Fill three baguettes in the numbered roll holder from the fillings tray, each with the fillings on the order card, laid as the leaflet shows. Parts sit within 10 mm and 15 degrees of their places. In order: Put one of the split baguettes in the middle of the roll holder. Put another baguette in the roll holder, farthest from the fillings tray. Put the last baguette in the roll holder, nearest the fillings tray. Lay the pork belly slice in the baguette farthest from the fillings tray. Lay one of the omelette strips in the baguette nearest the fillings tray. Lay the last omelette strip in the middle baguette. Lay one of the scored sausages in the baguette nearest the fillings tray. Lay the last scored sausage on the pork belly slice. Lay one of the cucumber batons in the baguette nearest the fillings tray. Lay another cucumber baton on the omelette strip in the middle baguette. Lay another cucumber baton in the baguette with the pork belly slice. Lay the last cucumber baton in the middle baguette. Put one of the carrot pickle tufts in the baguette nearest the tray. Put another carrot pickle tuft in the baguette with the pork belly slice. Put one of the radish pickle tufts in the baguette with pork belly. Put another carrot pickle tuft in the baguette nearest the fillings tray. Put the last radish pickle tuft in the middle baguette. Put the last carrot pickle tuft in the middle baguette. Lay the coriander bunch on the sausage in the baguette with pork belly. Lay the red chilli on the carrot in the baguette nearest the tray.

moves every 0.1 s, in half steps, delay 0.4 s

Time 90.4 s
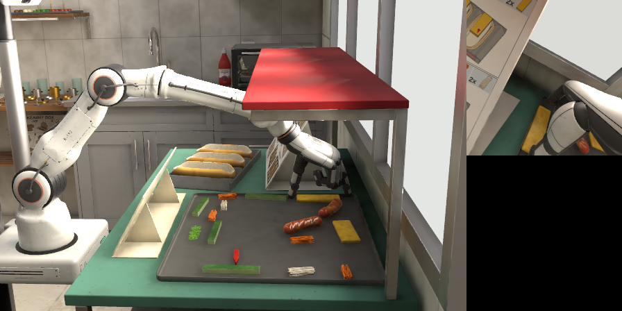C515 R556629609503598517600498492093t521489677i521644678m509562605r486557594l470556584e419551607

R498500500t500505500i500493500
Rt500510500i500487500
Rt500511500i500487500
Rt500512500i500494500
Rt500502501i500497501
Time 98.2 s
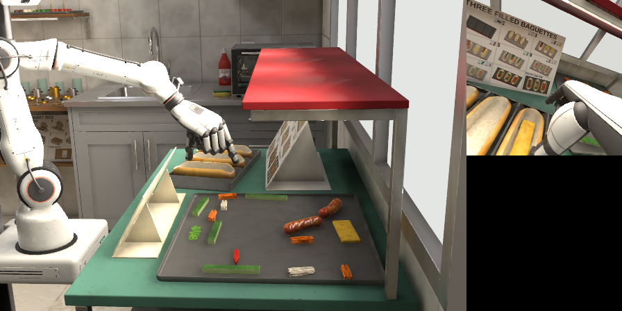C515 R483612648512597523591499457092t521488676i522642678m509562605r486557593l470556584e349530610

R560506419502526491500
R561506417502528489500
R562506419504528489500
R560506419504528491500
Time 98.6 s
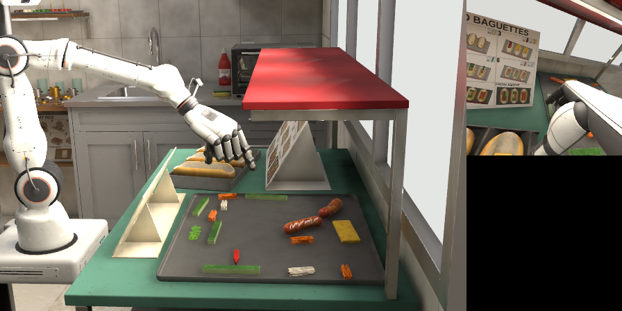C515 R497613630520594526581499441092t521488676i522642678m509562605r486557593l470556584e357529613

R560508421502526491500
R560508421500528490500
R560508421500528490500
R560506421502528489500
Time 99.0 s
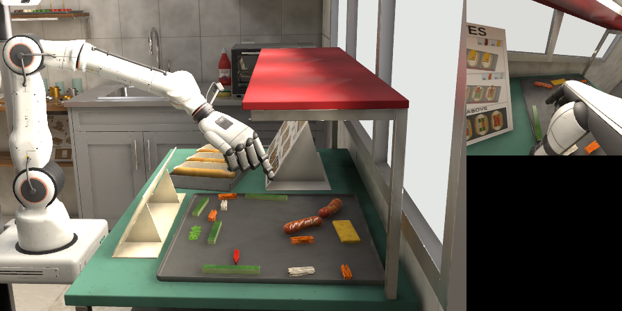C515 R511614612530592525567498426092t521488676i522642678m509562605r486557593l470556584e368530614

R562506419502528489500
R561506423500526490500
R561506423498526490500
R563506423498528492500
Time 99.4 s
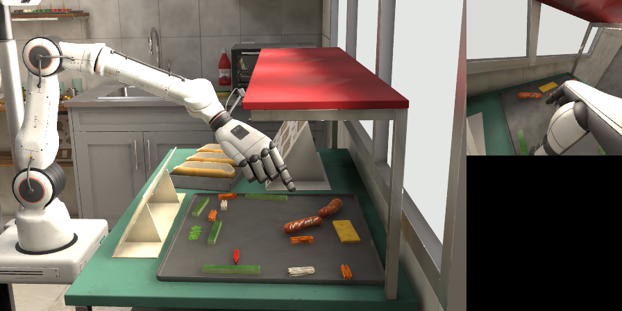C515 R526616595540589520551496414092t521488676i522642678m509562605r486557593l470556584e382532612

R563504425498528492500
R560504429499528494500
R556506430500526498500t500503500i500499500
R549508442500524502500t500503501
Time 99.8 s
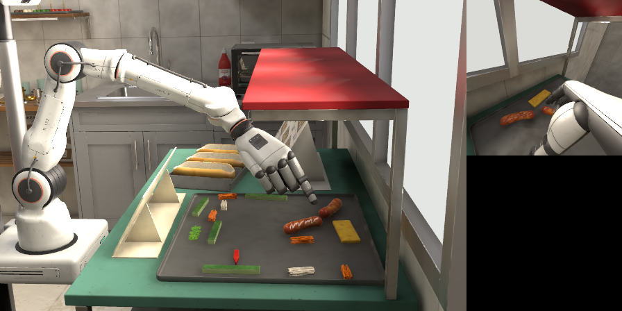C515 R540617577548587513534495406092t521488676i522642678m509562605r486557593l470556584e397537609

R539510454501520504500t500507502i500496501m500500496r500500497l500500498
R530512467502518508500t500501500i500503499m500501500r500500501l500499501
R519516475503514512500t500501500m500500501r500500501l500499501
R509516486500510510500t500498499i500506498
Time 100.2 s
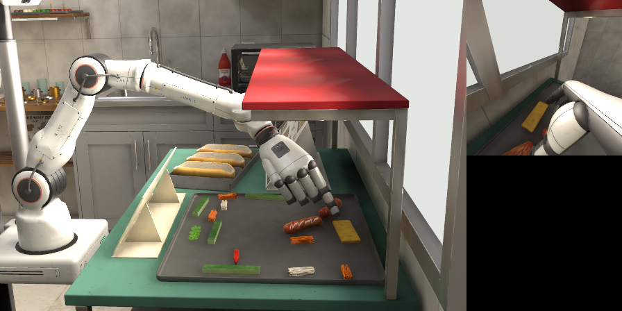C515 R552619562551586505517496402091t521489677i522641679m509562605r486557593l470556584e409544606

R502512491500506508500t500497499i500507498
Rt500496499i500508498
R498500500500502500500
R498498500
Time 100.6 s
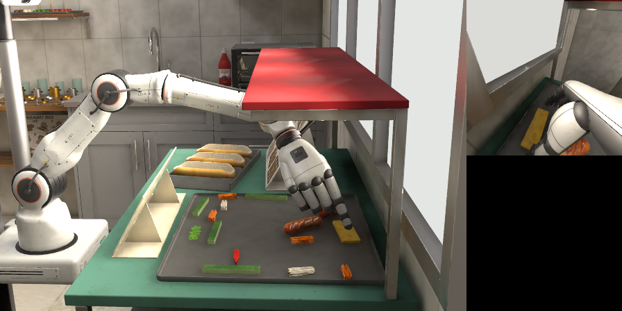C515 R559622553544590500503499400085t521493677i522636680m509562605r486557594l470555585e424556603

hold
hold
hold
hold
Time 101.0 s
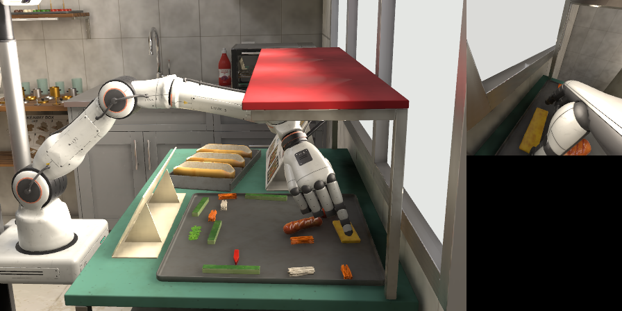C515 R559624553542591499501499400092t521489676i522643678m509562605r486557594l470555585e425557603

R498498502
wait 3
R502498498501500504500
R506500499500500510500
R510506498502500516500
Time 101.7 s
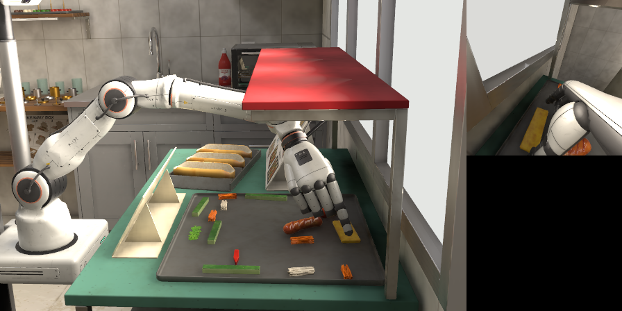C515 R559624553542591499501499400093t521489676i522643678m509562605r486557594l470555585e425557603

R514508499502502518500
R514514499502502516500
R509520502501500514500
R502520500
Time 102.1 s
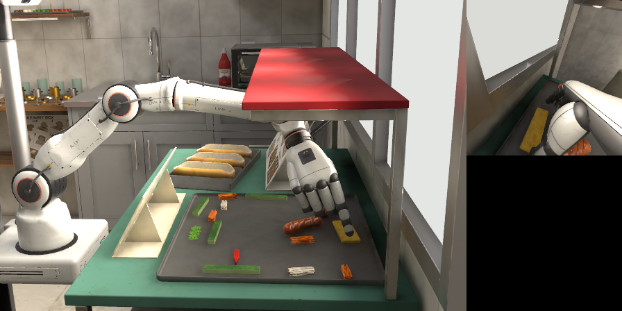C515 R560624553535594500501499400093t521489676i522643678m509562605r486557594l470555585e430563603

R500518500
R498508500
R498502500
hold
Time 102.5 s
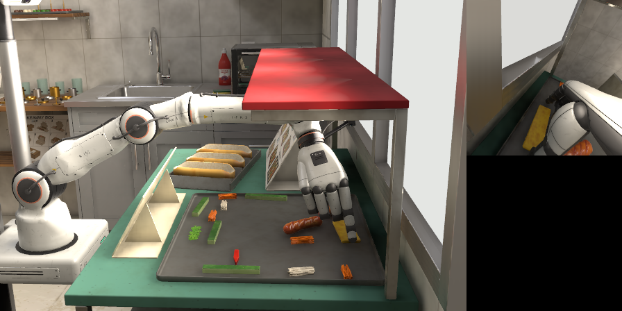C515 R562629553525597500500500400093t521489676i522643678m509562605r486557594l470555585e438575602

Rt500504500i500498500
Rt500510500i500492500
Rt500513500i500488500
Rt499513500i499489500
Rt499503500i499499500
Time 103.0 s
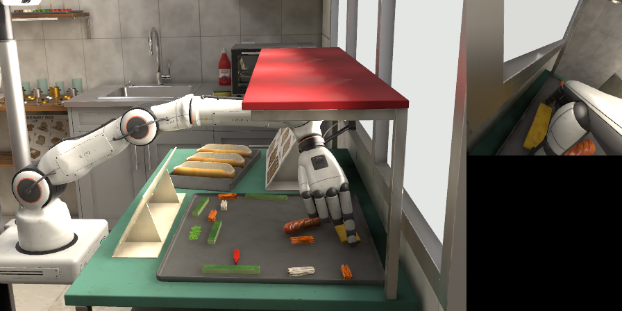C515 R562630553526597500500500400093t521489676i522644678m509562605r486557594l470555585e438575602

Rt500505501i500496501m500500498r500500498l500501498
Rt500507502i501493502m500499495r500500496l501501496
Rr500500496
Rt499510501i500491501m500500495r500500496l501501496
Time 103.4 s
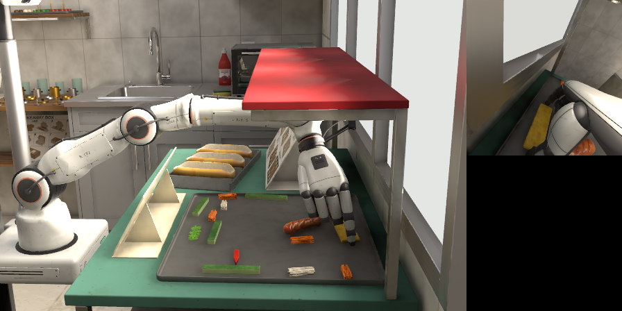C515 R562630553526597501500501400079t522498676i521635678m509562605r486557594l470555585e438575602

Rm500500495r500500496l501501496
Rr500500496
Rt500509501m500500496r500501496l500501497
R498496500495500497500m500500496r500501496l500501497
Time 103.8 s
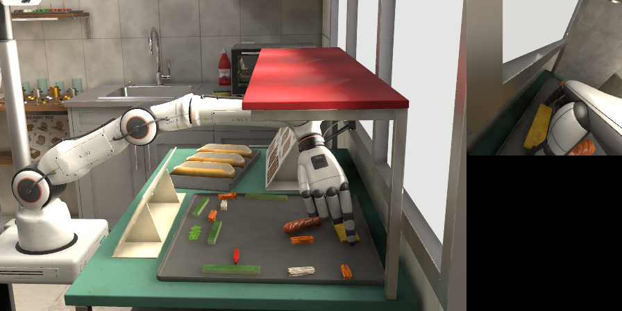C515 R562630553526597501500501400078t522498677i522634679m509561601r486557590l470556581e438575602

R496490501492500492500
R495482503491498486500m500501496r499501496l500501497
R492472508488496482500
R487460513485494479500
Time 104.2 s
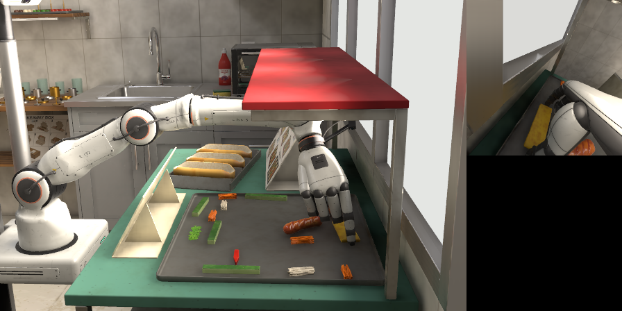C515 R562630553526597500500500400077t521499677i521633678m509561595r486558585l470558576e438574602

R482458520487490478500m500502498r500502499l500501499
R474460530490486482500
R468466540493484487500
R460472552496482491500r499502499
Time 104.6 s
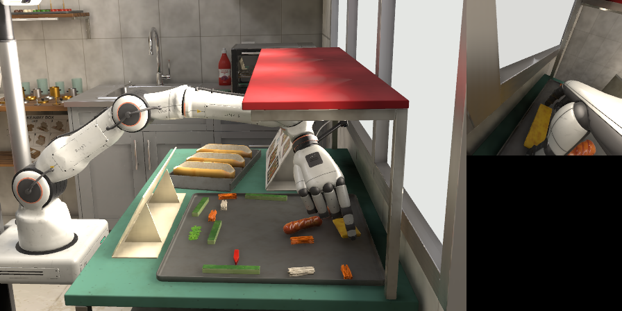C515 R561626553535594495501494400077t521500677i521633678m509562591r486559581l469559573e431564604

R453476564499480494500
R445480574500478498500
R443484582500476500500
R443488586501476504500
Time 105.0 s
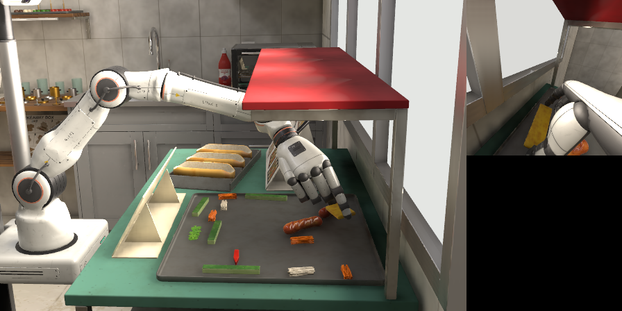C515 R557618559548587491510485402077t521500677i521633678m509564589r486560580l469560572e418550608

R443488586501476506500
R445488586504476507500
R445488586504476509500
R447488585502476510500
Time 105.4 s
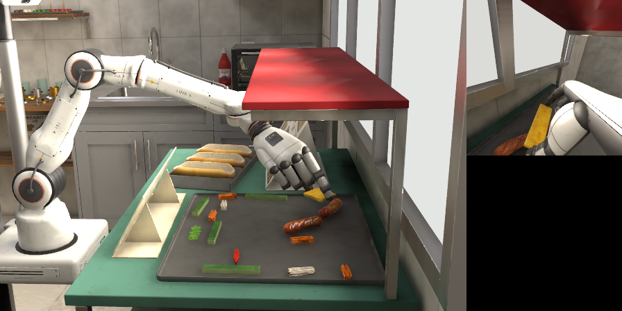C515 R545614578552585499528483405077t521500677i521633678m509564589r485561579l469560572e397537613

R448488587502476508500
R446488590502474510500
R446488588502474510500
R448488587502476510500
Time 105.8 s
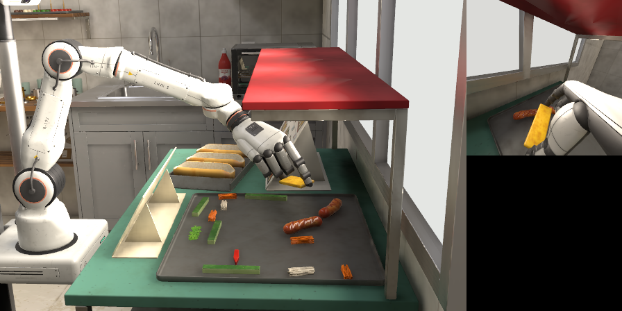C515 R534612596548587508542485411077t521500677i521633678m509564589r485561579l469560572e386533615

R450490587500476510500
R448492589500474510500
R448492589502474510500
R450494589500476510500
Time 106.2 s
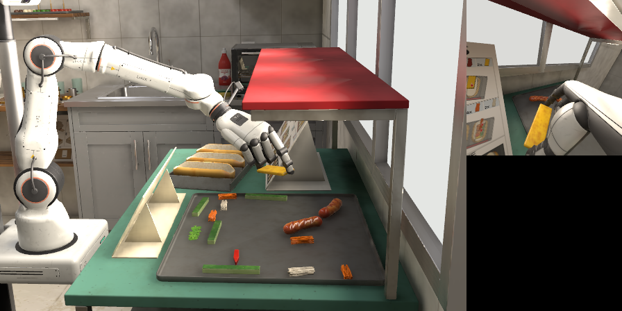C515 R522610616541590516559487420077t521500677i521633678m509564589r485561579l469560572e374530615

R451494591500476510500
R451498591500476510500
R449502591498474511500
R449506591498474511500
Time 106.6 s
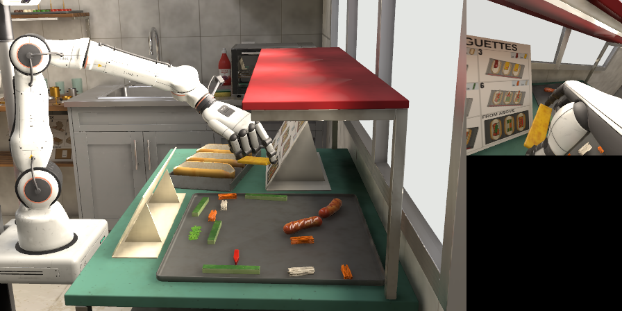C515 R510608636533592522573490432077t521500677i521633678m509564589r485561579l469560572e365529615

R450508589498474511500
R451510591498474509500
R452512589498474509500
R456514579500478508500
